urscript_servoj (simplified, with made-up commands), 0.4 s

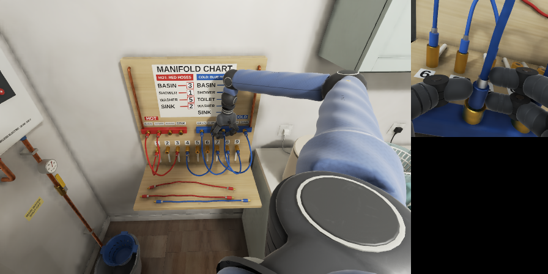R joints 82 84 -91 90 -75 -7 42, 628 -814 304, 11 -9 -99, 60 80 0, 14, tips 0 -19 157, 15 19 160, -15 17 159. Torso joints 941. Base. Head -48 37. Camera 113 -77 971, 53 -59 -60, -74 -67 0
servoj([1.4261, 1.4683, -1.5811, 1.5680, -1.3090, -0.1210, 0.7320])
rq_move(231)
set_thumb([0.000, -0.019, 0.157])
set_index([0.015, 0.019, 0.160])
set_middle([-0.015, 0.017, 0.159])
set_torso([0.941])
set_base([0.000, 0.000, 0.0000])
set_head([-0.8400, 0.6398])

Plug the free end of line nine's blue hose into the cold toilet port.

servoj([1.4264, 1.4673, -1.5811, 1.5656, -1.3112, -0.1187, 0.7304])
rq_move(206)
set_thumb([0.000, -0.028, 0.159])
set_index([0.015, 0.026, 0.161])
set_middle([-0.015, 0.025, 0.160])
set_base([0.000, 0.000, -0.0002])
